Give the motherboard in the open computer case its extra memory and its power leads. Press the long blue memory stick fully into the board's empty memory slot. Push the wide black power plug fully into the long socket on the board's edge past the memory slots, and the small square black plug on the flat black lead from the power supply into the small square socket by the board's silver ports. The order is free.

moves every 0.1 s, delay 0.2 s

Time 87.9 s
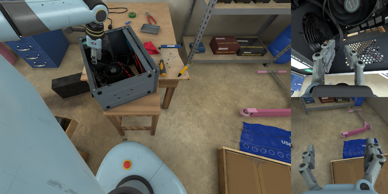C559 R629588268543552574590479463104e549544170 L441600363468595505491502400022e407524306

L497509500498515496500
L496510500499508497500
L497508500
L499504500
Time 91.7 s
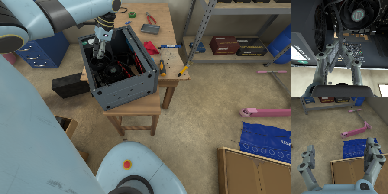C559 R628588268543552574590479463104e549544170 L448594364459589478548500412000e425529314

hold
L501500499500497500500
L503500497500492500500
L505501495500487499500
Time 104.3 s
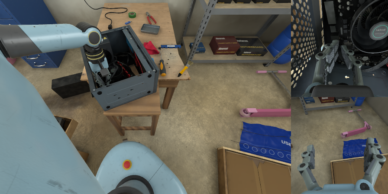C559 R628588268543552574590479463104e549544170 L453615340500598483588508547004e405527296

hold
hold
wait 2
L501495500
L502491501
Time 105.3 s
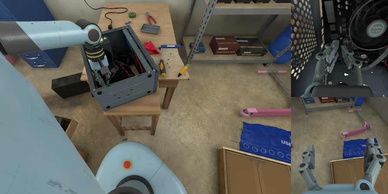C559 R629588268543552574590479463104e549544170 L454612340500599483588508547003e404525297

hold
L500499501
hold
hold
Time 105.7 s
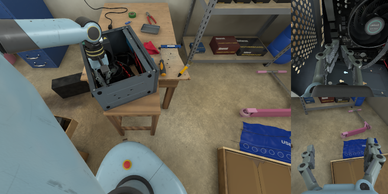C559 R629588268543552574590479463104e549544170 L454611340500598483588508547003e404525297

hold
L502500499501496500500
L504500499501492501500
L505500498501487502500
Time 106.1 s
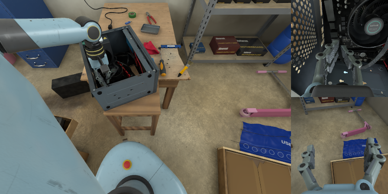C559 R629588268543552574590479463104e549544170 L455611340500599483587508549003e403525297

L507500498502483502500
L508500498502482502500
L509500498502482503500
L508500498502482503500
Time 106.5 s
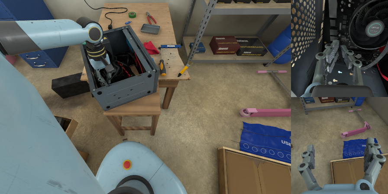C559 R628588268543552574590479463104e549544170 L457611339501599485574509567003e405526295

L508501498502481502500
L508503498502481501500
L508505498503482501500
L508506498503482501500
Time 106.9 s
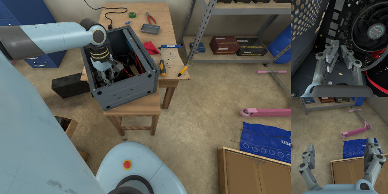C559 R628588268543552574590479463104e549544170 L460612339501599488556510583003e407529293

L507506498504483500500
L506507498503487500500
L503509498502492500500
L502508500501496500500
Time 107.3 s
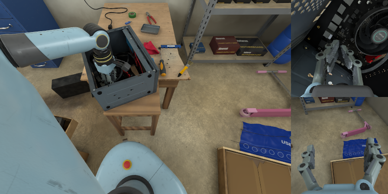C559 R629588268543552574590479463104e549544170 L464615338502600493533506594003e409531289

L500505500
L500502500
hold
hold
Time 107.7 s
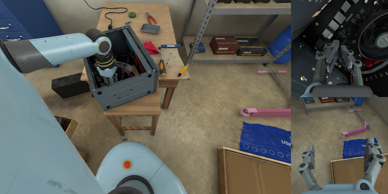C559 R628588268543552574590479463104e549544170 L464617338502600494528505596003e411533288

hold
hold
L500499500500500500510
L500500500500500500505
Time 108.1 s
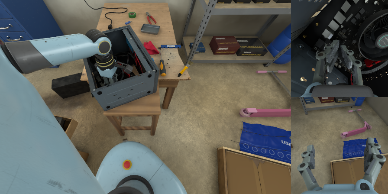C559 R629588268543552574590479463104e549544170 L464618338502600494528505596003e411533288

L500500500
hold
L500499500500500500507
hold
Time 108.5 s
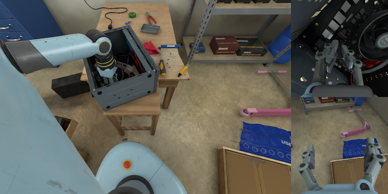C559 R629588268543552574590479463104e549544170 L465618338502600494528505596007e411533288

hold
hold
hold
hold
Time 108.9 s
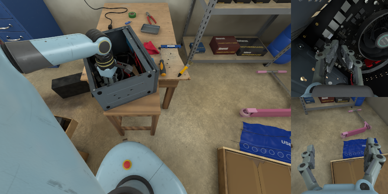C559 R629588268543552574590479463104e549544170 L464617338502600494528505596007e411533288

hold
hold
L500500500500500500503
hold
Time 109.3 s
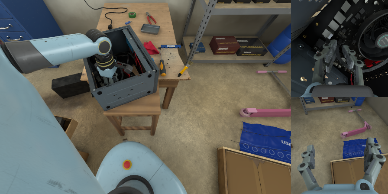C559 R629588268543552574590479463104e549544170 L464617338502600494528505596014e411533288

hold
hold
L499500499501499500503
L499501498502497500500
L498502498503496501500
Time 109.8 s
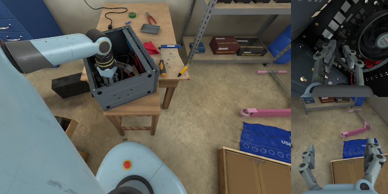C559 R629588268543552574590479463104e549544170 L464617338502600494528505596019e411533288

L499503499502496501500
L499503499
L500504500
L500504500
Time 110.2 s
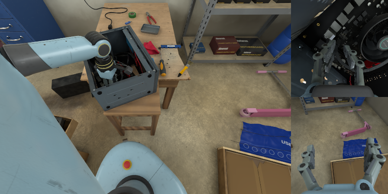C559 R629588268543552574590479463104e549544170 L464618337501600498523502597020e411533286

L500500500
hold
hold
hold
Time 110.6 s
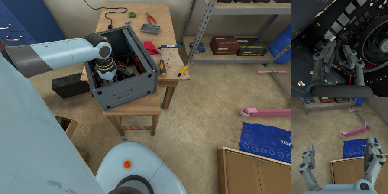C559 R628588268543552574590479463104e549544170 L464619337501600497523502597020e411533286

hold
L500499500
hold
L498500501500500498500
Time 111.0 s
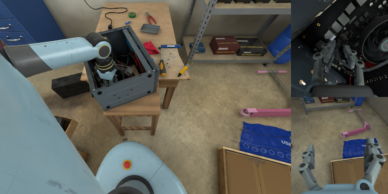C559 R628588268543552574590479463104e549544170 L464619337501600497523502597020e411533286

L497500501500500497500
L497501500500500497500
L499502499
L499502500
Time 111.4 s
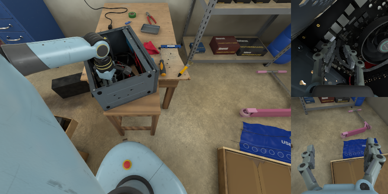C559 R628588268543552574590479463104e549544170 L463619337504600497523502597020e409532286

L500501500
hold
L500500500500500500496
hold
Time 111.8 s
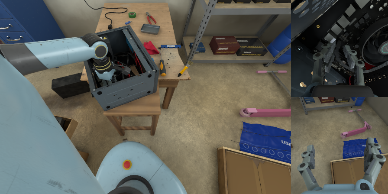C559 R628588268543552574590479463104e549544170 L463620337505600497523501597020e409532286

hold
hold
hold
hold
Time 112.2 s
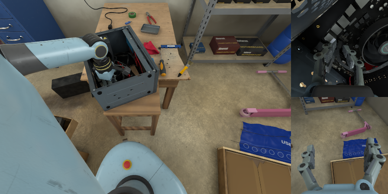C559 R629588268543552574590479463104e549544170 L463620337505600497523501597016e409532286

L500500500500500500496
hold
hold
hold
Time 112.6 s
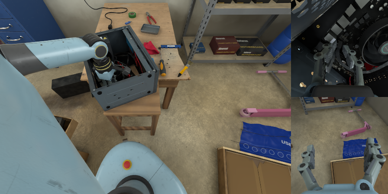C559 R629588268543552574590479463104e549544170 L463620337505600497523501597012e409532286

L500500500500500500496
hold
hold
hold
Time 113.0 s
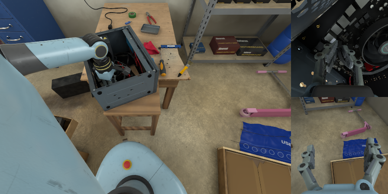C559 R629588268543552574590479463104e549544170 L463620337505600497523502597010e409532286

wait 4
L500499500501496500500
L501499500501492501500
L502498500501487501500
L503497501501484501500
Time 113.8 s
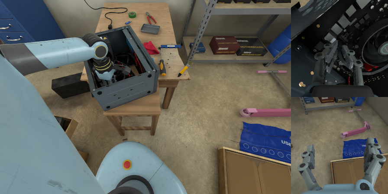C559 R628588268543552574590479463104e549544170 L463620337504600499515501599010e409532286

L502497501501482502500
L503498501501481502500
L502499500500481501500
L500500500500481501500
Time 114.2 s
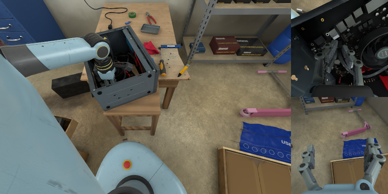C559 R629588268543552574590479463104e549544170 L464619338502600501489499599010e410533285

L500500501500481501500
L500500501499482500500
L500500501499482500500
L500500501500482501500
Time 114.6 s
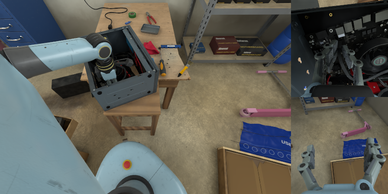C559 R629588268543552574590479463104e549544170 L464619338501600501466500594010e411533285

L501500500500485501500
L501500500500489500500
hold
hold
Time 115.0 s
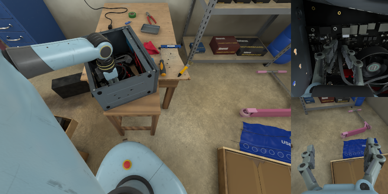C559 R628588268543552574590479463104e549544170 L465619338500600500446500584010e412534285

L499500500500500500500
hold
L500500500
hold
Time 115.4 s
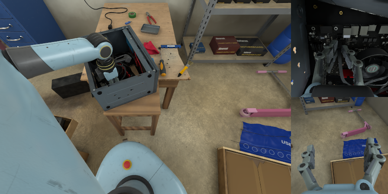C559 R628588268543552574590479463104e549544170 L464619338500600500445500583010e412534285

hold
L499500500500501500500
L498500499
L496500498500501500500
L496500498
L496500497
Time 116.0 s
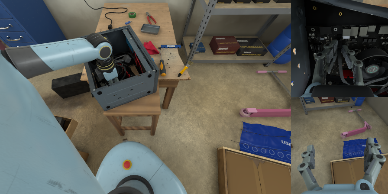C559 R629588268543552574590479463104e549544170 L464619338500600500446500584010e411533285

L496500497
hold
L497500498
hold
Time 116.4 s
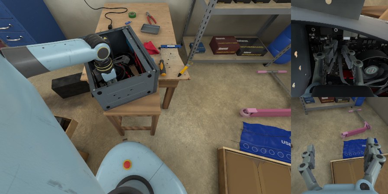C559 R628588268543552574590479463104e549544170 L462619337500600501446500584010e410533284

hold
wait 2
L499500500500501500500
L498500499500502501500
L496500498500502501500
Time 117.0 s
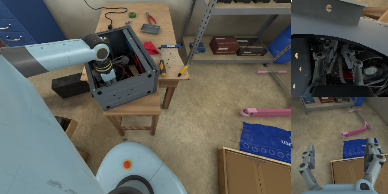C559 R628588268543552574590479463104e549544170 L462619337500600500446500584010e409532284

L495500497499503501500
L495500496499504501500
L495500496499504502500
L495500497499504503500
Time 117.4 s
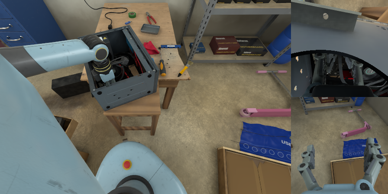C559 R628588268543552574590479463104e549544170 L460619336499600500450500587010e408532284

L495500497499504503500
L495500497499503502500
L496500497499502502500
L497500499499501501500
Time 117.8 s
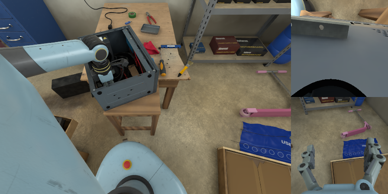C559 R629588268543552574590479463104e549544170 L459619334496600499455499589010e408532284

hold
hold
hold
L498501499500501501500
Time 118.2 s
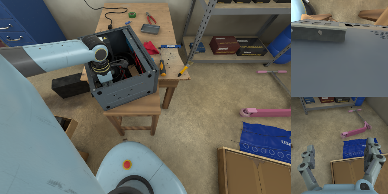C559 R628588268543552574590479463104e549544170 L458619334495600498456500590010e408532284

L497501498500502501500
L495501497499502501500
L495502497
L496502498499501501500
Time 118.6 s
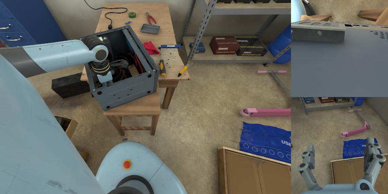C559 R628588268543552574590479463104e549544170 L458619334494600498458500591010e408532284

hold
hold
hold
L497500499499500502500
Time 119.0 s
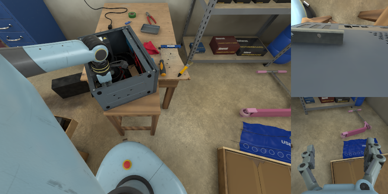C559 R628588268542552574590479463104e549544170 L457619334493600497459500591010e408532284

L497499499498501504500
L497499499498501505500
L497500499498501505500
L497500499499500504500
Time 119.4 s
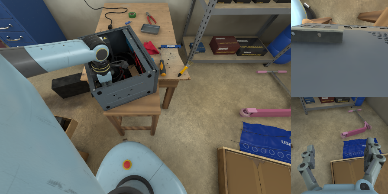C559 R628588268543552574590479463104e549544170 L457619334490599496459500591010e410533284

L497500499499500504500
L497500499498500504500
L497500499498500504500
L497500499499500503500
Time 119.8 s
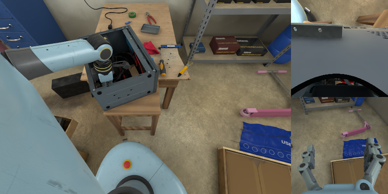C559 R628588268543552574590479463104e549544170 L457619333485599494460500592010e413535284

L497500499499500503500
L497500499499500503500
L497500499499500503500
hold
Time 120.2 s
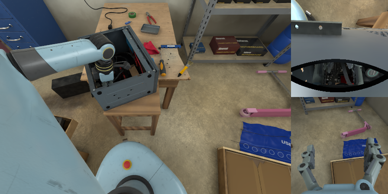C559 R628588268543552574590479463104e549544170 L456618333482598492460500592010e414535284

hold
hold
L498501499499500501500
hold
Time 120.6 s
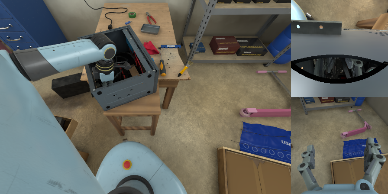C559 R628588268543552574590479463104e549544170 L456618333480598492460500592010e415536284

L497502499
L497501499500500501500
L497501499
hold
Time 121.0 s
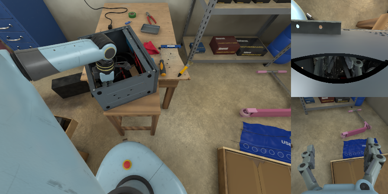C559 R628588268543552574590479463104e549544170 L456618333480598491460500592010e415536284

L499499500
L500497500
L499497500
L497497499500500501495
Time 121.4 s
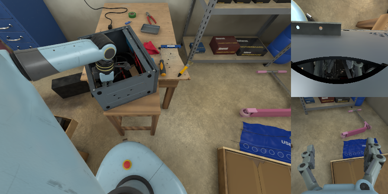C559 R628588268542552574590479463104e549544170 L455618333479597491460500592010e415536285

L494499499
L494500498
L496500498
hold
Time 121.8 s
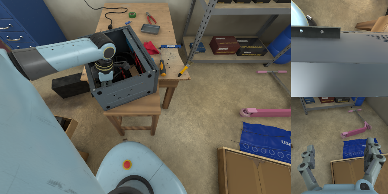C559 R629588268543552574590479463104e549544170 L454617333478597491460500592009e413535284

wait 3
L500500500
hold
L500501500
L500502500
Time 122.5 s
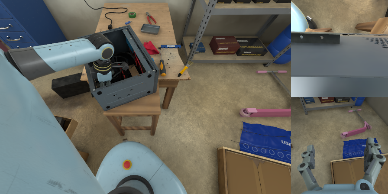C559 R629588268543552574590479463104e549544170 L453618332478597491460500592009e413535284

L500503500
L500503500
L500503501
L500504500
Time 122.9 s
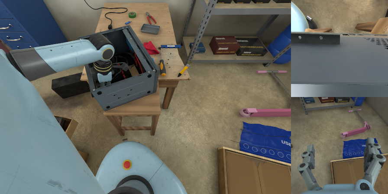C559 R628588268543552574590479463104e549544170 L453618332478597491460500592009e414535284

L500500500
hold
hold
hold
